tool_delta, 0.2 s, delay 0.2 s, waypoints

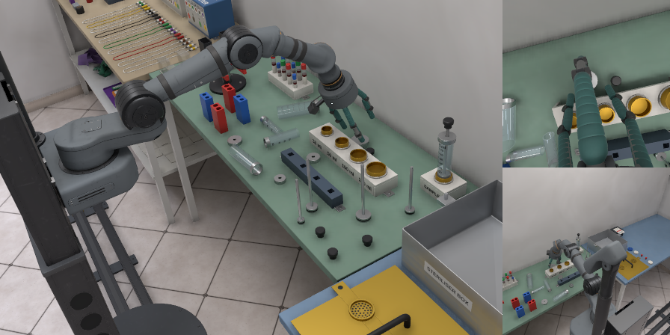R 192 1008 1467, 35 92 18, 81 -20 -55, 87. Base. Camera 1069, -8 60 79, 99 13 0

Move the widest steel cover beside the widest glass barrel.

R500501511500501500500 B500501500
